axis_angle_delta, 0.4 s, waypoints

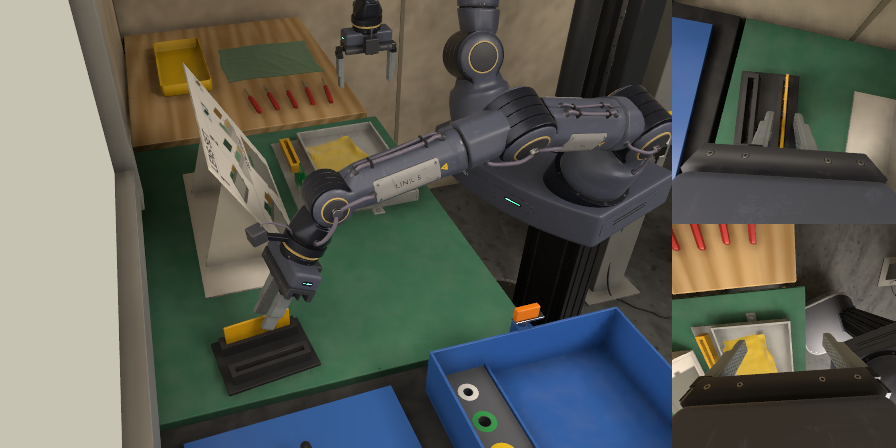R 227 -381 142, 0 0 -100, -94 34 0, 110. L 786 73 59, 49 -11 -87, -22 -98 -1, 28. Base. Camera 1109 719 783, -46 -65 -61, -81 59 -1

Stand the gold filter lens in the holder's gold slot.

right position: 0.0 0.0 -0.1; rotation: 0.02 0.60 0.80 0.4
left position: 0.0 0.0 -1.2; rotation: -0.97 -0.25 -0.06 0.5; gripper: 0.0
base: 0.0 0.0 0.0
